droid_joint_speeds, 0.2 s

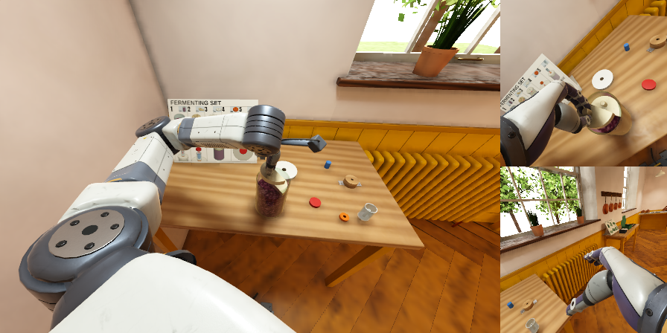R joints 13 55 36 139 -121 86 -107, 454 -360 382, 63 47 -62, 74 -60 30, 96, tips 15 -12 123, 21 106 124, 4 106 125, -13 107 122, -28 104 102. L joints 74 51 -61 137 55 -115 92, 446 207 221, 1 1 -100, -92 -40 -1, 8, tips 14 -33 124, 23 -57 126, 6 -54 125, -10 -43 56, -22 -42 51. Torso joints 662. Base. Head 36 44. Camera 117 47 578, 58 42 -70, 58 -81 0

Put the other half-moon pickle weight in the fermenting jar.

[-0.01, -0.01, 0.01, 0.00, 0.00, 0.00, -0.01, 0.00, 0.000, 0.000, 0.000, 0.000, 0.000, 0.000, 0.000, 0.000, 0.000, 0.000, 0.000, 0.000, 0.000, 0.000, 0.000, 0.24, -0.02, -0.43, 0.01, 0.05, 0.05, 0.42, 1.00, 0.000, 0.000, 0.000, 0.000, 0.000, 0.000, 0.000, 0.000, 0.000, 0.000, 0.000, 0.000, 0.000, 0.000, 0.000, 0.001, 0.000, 0.000, 0.00, 0.00, 0.00]
